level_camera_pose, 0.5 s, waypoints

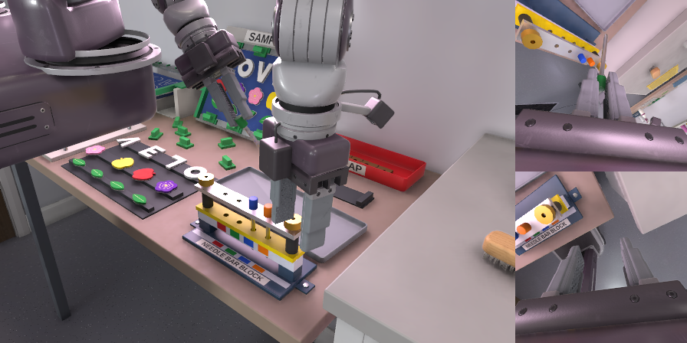R 49 291 404, -1 100 1, 50 1 -87, 50. L -28 238 621, 47 77 -43, 85 -53 -3, 13. Base. Camera 1239, 0 48 88, 100 -1 0
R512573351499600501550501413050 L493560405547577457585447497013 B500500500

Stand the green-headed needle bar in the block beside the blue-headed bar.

L491561394540584464571496571008
